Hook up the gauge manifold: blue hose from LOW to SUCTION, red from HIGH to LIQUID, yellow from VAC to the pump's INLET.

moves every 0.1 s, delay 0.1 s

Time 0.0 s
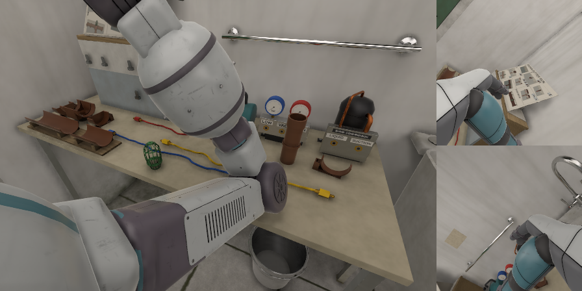C535 R605507301432516572573505568119t521486652i530630654m506630655e609609212 L464497392539515591592500461119t521513652i530370654m506370654e524589333 E549535

hold
R500498500e502497496 L500498500e504495497
R499492500e506490489 L499492499e512485491
R499485498e508482484 L499485499e517475487
R500479497e508476483 L499479498e518469485
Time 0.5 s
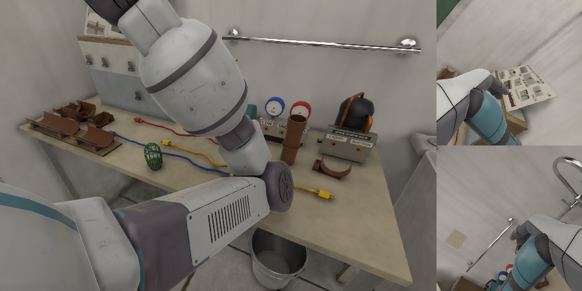C535 R605507301432516572573505568119t521486652i530630654m506630655e611608210 L464497392539515591592500461119t521513652i530370654m506370654e527588332 E549535

R500474499e508471485 L499475499e516464486
R500473500e507470487 L500474500e514465487
R500476500e505473489 L500476500e511468488
R500479500e503476490 L500478500e509472489
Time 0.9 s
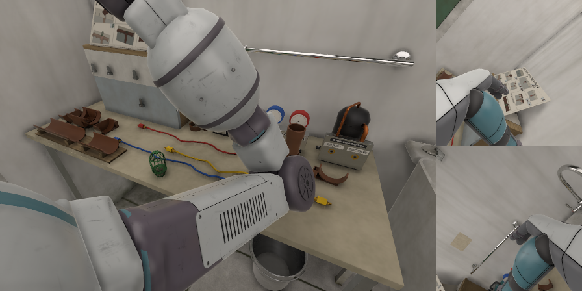C535 R606505302432516571573505568119t521486652i530630654m506630655e616604205 L465495394539515591592500461119t521513652i530370654m506370654e535581328 E549535

R500480500e502477491 L500479500e507474490
R501480500e502477491 L500480500e507475490
R500480500501500499500e501478492 L500480500e507475490
R500478500e502476492 L500479500e507474490
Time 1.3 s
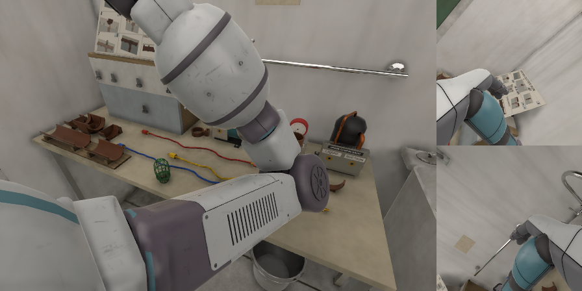C535 R608505304432516571573505568119t521486652i530630654m506630655e619604203 L467495395539515591592500461119t521513652i530370654m506370654e541579326 E549535

R500478500500500500500e502475492 L500479500e507473490
R500479500e502475491 L500479500e507473489
R500480500e502476490 L500479500e507473488
R501483500e501477489 L501481500e508474486
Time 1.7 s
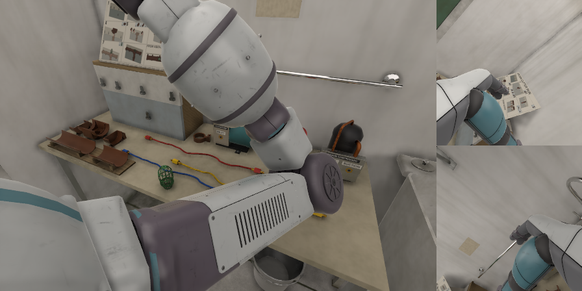C535 R610505305432516571573504569119t521486652i530630654m506630655e622603201 L469495397539515591592500461119t521513652i530370654m506370654e545577323 E549535

R502488501e499481487 L501486501e507479484
Re500487488 Le507486486
L501500501
hold
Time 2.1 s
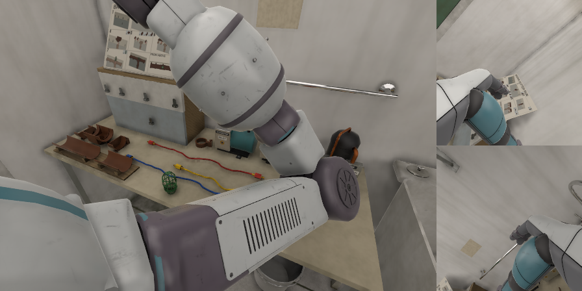C535 R612508307432516571573504569119t521486652i530630654m506630655e623602197 L471498398539516591592500461119t521513652i530370654m506370654e550575318 E549535

hold
hold
hold
B498502504
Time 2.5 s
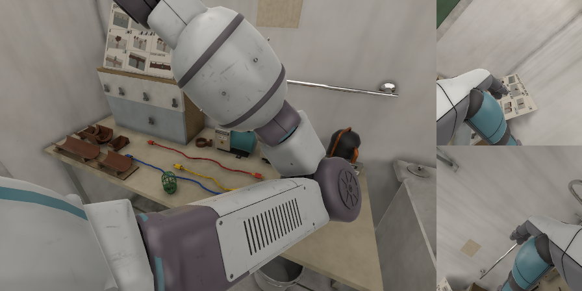C535 R612508307432516571573504569119t521486652i530630654m506630655e623602196 L471498398539516591592500461119t521513652i530370654m506370654e550575317 E549535

L500499500 B494507515
B488515530
R495498503499500500500 B483522544
B478528555
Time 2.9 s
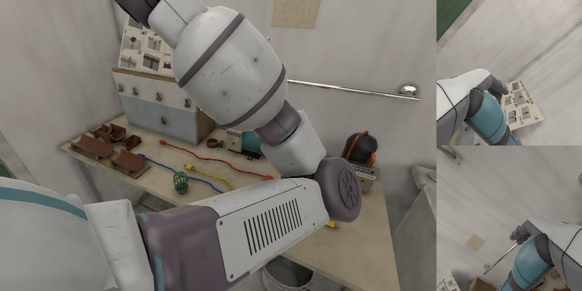C535 R612508307432515571573504569119t521486652i530630654m506630655e623602194 L471497398538516591592501461119t521514652i530370654m506370654e552575316 E549535

B475530561
B475530562
B477528557
B480524549
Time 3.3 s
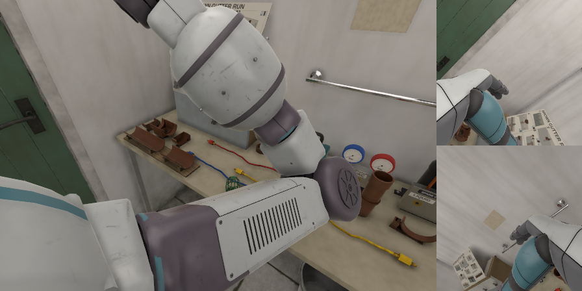C535 R612508307432516571573505569119t521486652i530630654m506630655e624602196 L471498398539516591592500461119t521514652i530370654m506370654e550574317 E549535

B485518537
B491511522
hold
hold
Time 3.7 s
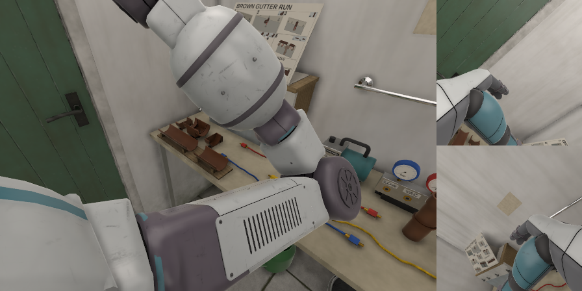C535 R612507307432516571573505569119t521486652i530630654m506630655e625602196 L471498398539515591592499460119t521514652i530370654m506370654e551574317 E549535

hold
hold
hold
hold
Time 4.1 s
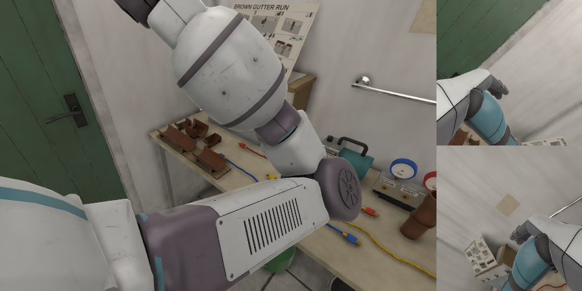C535 R612508307432516571573505568119t521486652i530630654m506630655e623602197 L471498398539515591592500461119t521514652i530370654m506370654e549575318 E549535

hold
hold
E499500
E486503
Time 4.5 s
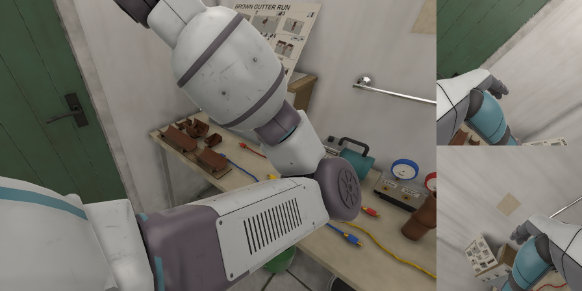C535 R612508307432516571573505568119t521486652i530630654m506630655e623602197 L471498398539515591592500461119t521514652i530370654m506370654e550575318 E549535

E458510
E425518
E400524
E395526
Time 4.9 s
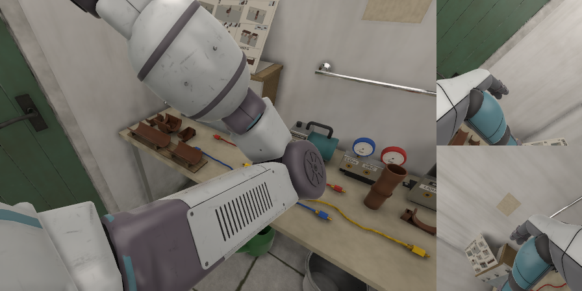C537 R599507322422516561562505578119t521486652i530630654m506630655e627601214 L447497393526515595597500474119t521514652i530370654m506370654e537574324 E540537

E410522
E442514
hold
hold
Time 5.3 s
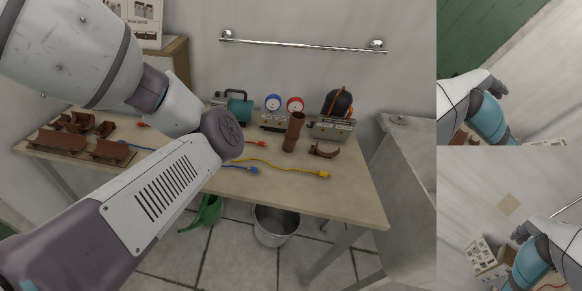C543 R555505354405516526527505596119t521486652i530630654m506630655e622599265 L387495361487515598599500513119t521514652i530370654m506370654e496572332 E518543

hold
hold
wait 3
Li499500500m500508500
Li496500500m500539493
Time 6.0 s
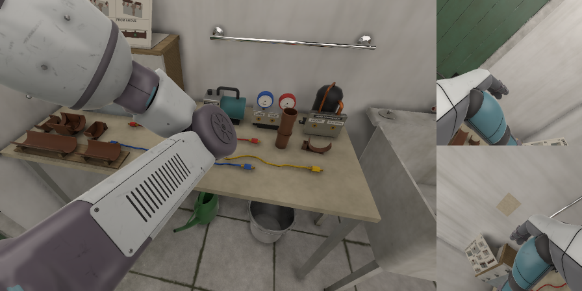C543 R550504356404516523524505597119t521486652i530630654m506630655e620599270 L382495356483515597599500517119t521514652i530370654m506370654e493571332 E516543

Li493500499m501567467
Li493500499m502563445
Lm503536452
Lm502511473
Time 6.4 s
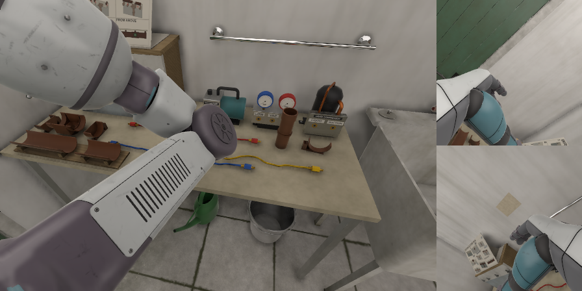C543 R550504356404516523524505597119t521486652i530630654m506630655e620599270 L382495356483515597599500517088t521514652i523371653m508441613e493571332 E516543

Lm500503491
Lm500501493
hold
Rt500501500i500499500m500499500 L500500501t500499500i500508502
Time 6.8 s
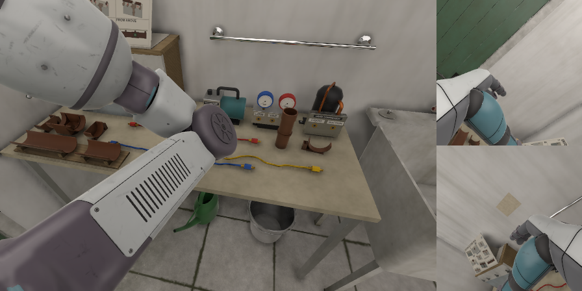C543 R550504356404516523524505597119t521486652i530630654m506630655e620599270 L382495356483515597599500517086t521514652i522371653m508446596e493571332 E516543

R497504504503502498500t500504501i500496501m500495500 L500495507500499503500t500495501i500512502e488513501
R493508509506504496500t500508501i500492501m500492500 L501488515501498507500t500492501i500514501e474528501
R489513514508506494500t500508501m500489500 L504483525501498511500t500490501i500512500e461540500
R486515516510508493500t500507500i500495500m500495500 L507481532501498514500t500490500i500511500e450546498
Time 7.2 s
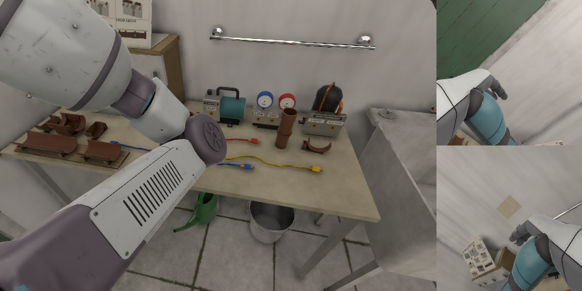C543 R549506358405518526527500596115t521490653i530625655m506626654e619600270 L382492360481514597598505519075t522509653i522382655m508446593e487577332 E516543

R484516515513508492500t500505500i500496500m500495500 L512481538502499516500t500489500i500510499e438550494
R484515513515507491500t500501500i500498500m500499500 L518482542502500517500t500489500i500511494e427549490
R485514510515507491500t500509501i500494501m500495500 L523486543502501518500t500489500i501511488e420544486
R485513508515506491500t500501500i500499500m500499500 L526490543502503518500t500490497i502510484e429535484
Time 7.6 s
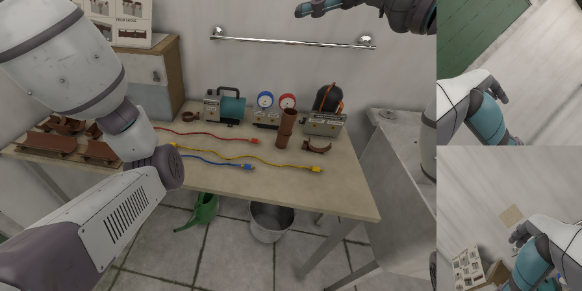C543 R543514366412523542537475590101t522498653i530619655m506619654e615606268 L389483377475507597593529522052t522494653i522399651m508446593e462597330 E516543

R485513507515505491500t500504500i500499500m500499500 L529495543501505518500t501489491i503509487e454525485
R486512505516505490500t500497499 L532498543501506519500t502489483i502509492e476519487
R489512503516504490500t500498500 L535502542501506519500t502491483i501503497e491518487
R489511502516503491500 L537505540501507518500t501492488i500503499
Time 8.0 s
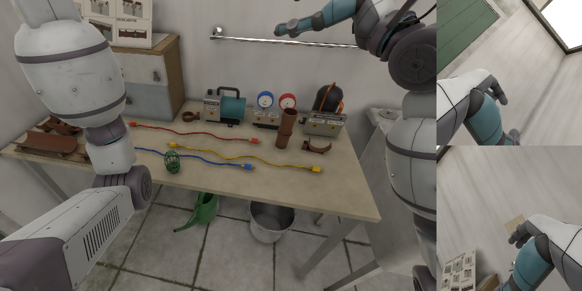C543 R537519369420524555538450578096t522501653i530617655m506617654e610614266 L401481396479500598583553517031t524480641i525411635m508446593e442608325 E516543

R489510501516502491500 L537508537500507518500t500496495i500502500
R488511500516501490500 L535512534500507519500t500497499
R489510500516500490500 L535513532500508519500t500498500e470512487
R490511500515500490500 L535515530500509518500t500498500e467509488
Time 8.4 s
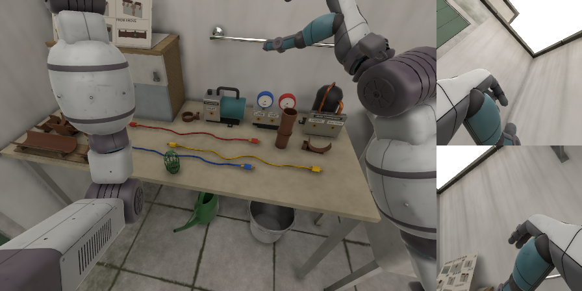C543 R532523370425522563531428562098t521499653i530617655m506617654e608619261 L417485411489497599567573510024t524474633i525413635m508446593e436614320 E516543

R492511499515500490500 L535516527500509518500t500498500e466507488
R493511498515499490500 L535518524499509518500t500497499i500504499m500500499e466504489
R495512498515498490500 L533519521499508518500t500499500i500501500m501500500e464501490
R496513497515498490500 L532518519500508518500t500498499i500502499e462497491
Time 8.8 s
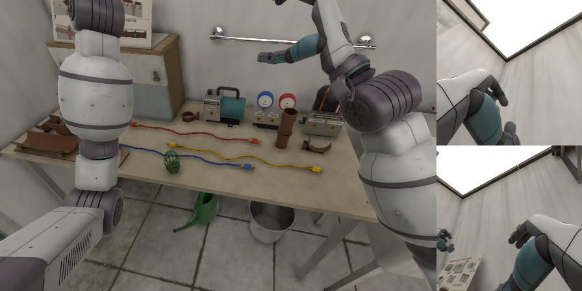C543 R529527370428519567518412544098t521499653i530617655m506617654e613619255 L433492422501496600547588503021t524471633i525415635m508446592e423617315 E516543

R497513497515498490500 L531519517500509518500t500499500i500498500m500500501
R497513497515497490500 L530518514500509518500
R498514498515496489500 L528518512500509518500
R500515497515496489500 L527518511500509518500
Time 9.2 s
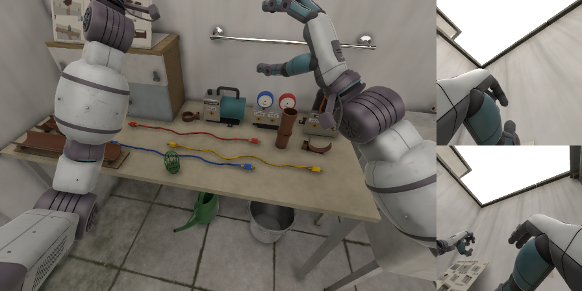C543 R528532369429515569505403525098t521499653i530617655m506617654e625612250 L445499429511498599525597499020t524470633i525414635m508446593e408615312 E516543

R503515496515496489500 L525517509500508518500
R503516496514495489500 L524516507501508517500
R505515496514494488500 L522515506501509517500
R506515496514494488500 L521515505501509517500
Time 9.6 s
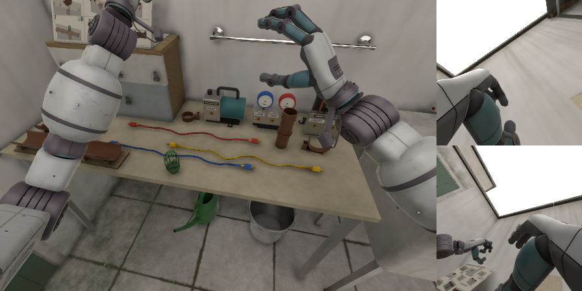C543 R528539367427510568486401499098t521499653i530617655m506617654e638597248 L458507433524502597497600499020t524470633i525414635m508446593e394608310 E516543

R507514496513494488500 L518513504502508517500
R508515496513493488500 L517512502502508516500
R509513495513493488500 L514512502502508516500
R510513495512493488500 L513511501503508516500
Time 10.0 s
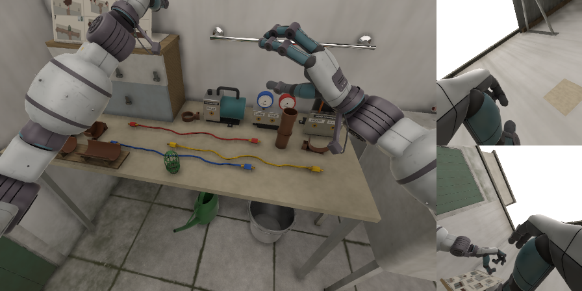C543 R530545365424509564472406479098t521499653i530617655m506617654e645584248 L465513434532505595476597503020t524470633i525414635m508446593e381597310 E516543

R510512496512493487500 L512510501503508515500
R511511496512492487500 L511510501503508515500
R511510496511492487500 L510510501503508515500
R510510496510492486500 L509510501503508515500
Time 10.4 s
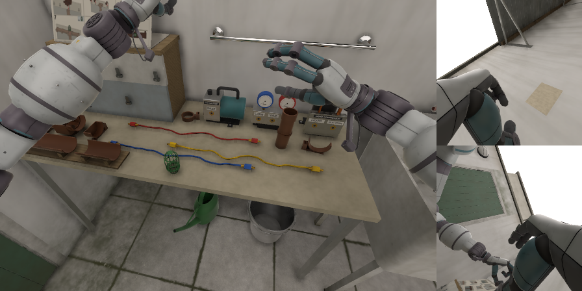C543 R535550362420511559459419459098t521499653i530617655m506617654e648575249 L471518435540509591455589511020t524470633i525414635m508446593e372585310 E516543

R510508497510492486500 L508510501503507514500
R510508498510491486500 L508511501502507514500
R509508498509491485500 L508512501502508514500
R508506499509492486500 L506512501502508514500
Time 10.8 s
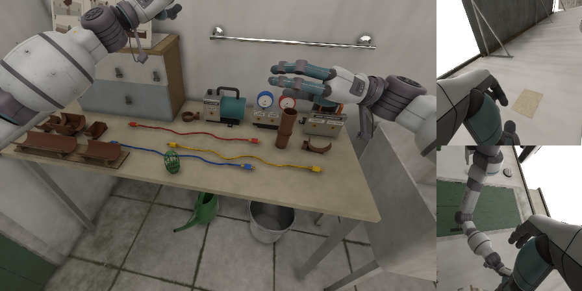C543 R539555360416518551450436441098t522499653i530617655m506617654e649567252 L476523435547513587439577521020t524470633i525414635m508446593e367573312 E516543

R505504499505495490500 L504508500501505509500
L501502501
hold
R500500500500500500500
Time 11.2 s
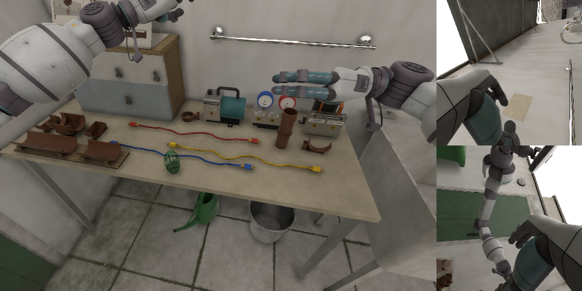C543 R541557360415526547447449433098t521499653i530617655m506617654e649562255 L478527435551518584432568527020t524470633i525414635m508446593e366566313 E516543

hold
L500501500500501501500
R502502500503497494500 L503506500501503506500
R505505500506494488500 L506513501502505511500
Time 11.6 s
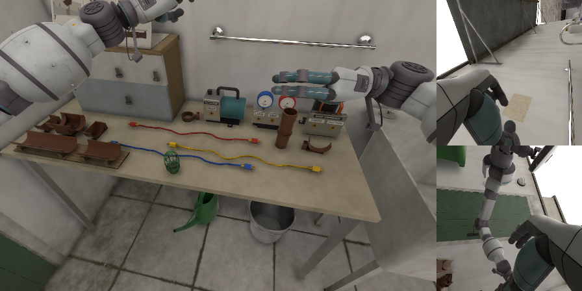C543 R541557360415527546447450432098t522499653i530617655m506617654e649562255 L478527435552518584431567528020t524470633i525414635m508446593e365566313 E516543

R506506501508492485500 L506517502501507514500
R506508502507492484500 L507519501500507515500e504486507
R504507503507493483500 L506520501500507515500e505485508
R504506504507493483500 L507523500500507515500
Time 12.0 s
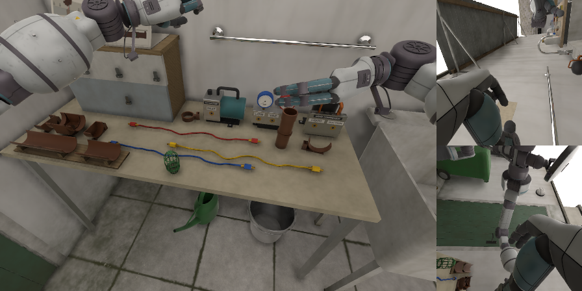C543 R544561360418540541446470421098t522499653i530617655m506617654e647555259 L481535435555527579422551536020t524470633i525414635m508446593e366560316 E516543

R503507504506493483500 L505522500500507515500
R503507505506493483500 L505523500499507516500
R503508506506494482500 L503524500499507517500
R502508506505494482500 L502525500499507517500
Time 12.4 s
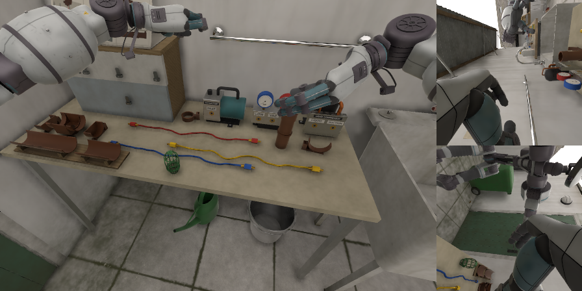C543 R545565362426555538450492414098t522499653i530617655m506617654e644546266 L484546435555539574417532545020t524470633i525414635m508446593e369554319 E516543

R502508506505494482500e490476514 L501526499499506517500
R502509507506494482500e489476514 L499527498498506517500
R502509508506494483500e489478513 L497527497498506518500
R502509509505495483500 L495526497498506518500
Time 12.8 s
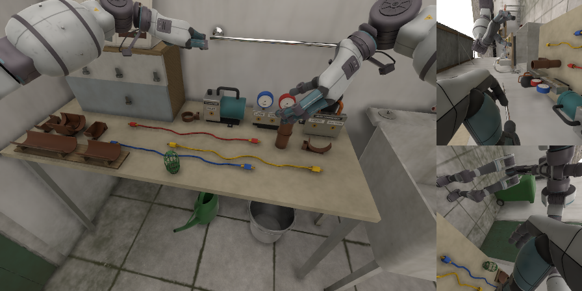C543 R547570364439570537459511410098t522499653i530617655m506617654e640537272 L483558434551553568416512553020t524470633i525414635m508446593e373549323 E516543

R503510508505494482500 L494528497498506518500
R503509509506494482500 L492526497498506518500
R503511509505494482500 L490527495498507518500
R503510509505494482500 L488526494498507518500
